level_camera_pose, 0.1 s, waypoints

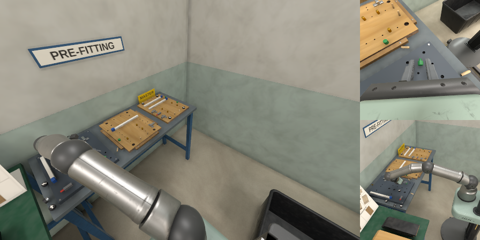R -458 629 466, 68 69 26, 36 -1 -93, 25. Base. Camera 674, 0 63 77, 100 0 0
R385657367568569526536499407025 B500500500

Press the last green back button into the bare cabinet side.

R385658366573562529536500407025
